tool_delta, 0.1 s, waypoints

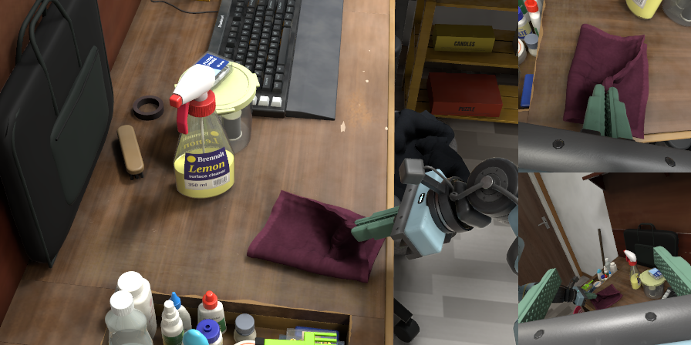R 367 346 1056, -78 7 -62, -62 2 78, 110. L 144 788 662, -72 64 26, 35 1 93, 3. Camera 852, 0 71 70, 100 0 0

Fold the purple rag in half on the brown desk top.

R501499500500500500500 L498502500500500500497
